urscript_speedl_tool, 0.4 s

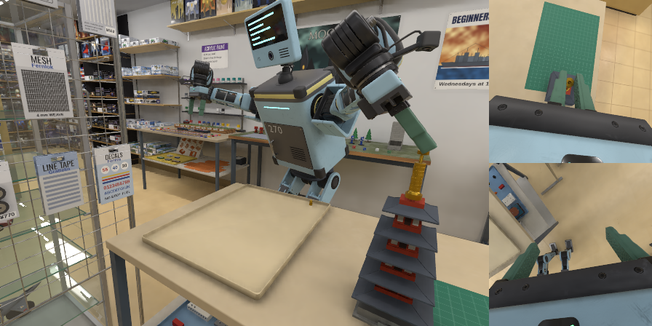R -238 72 1241, -14 98 -11, -58 0 81, 110. L 287 60 387, 53 77 -37, -57 0 -82, 14. Base. Camera 386, 1 25 97, 100 -3 0

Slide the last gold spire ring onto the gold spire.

speedl(in_tool([0.000, 0.000, 0.000, 0.00, 0.00, 0.00]), a=5) # right
rq_move(0) # right
speedl(in_tool([-0.005, 0.000, 0.005, 0.00, 0.00, 0.00]), a=5) # left
rq_move(255) # left
set_base([0.000, 0.000, 0.000])
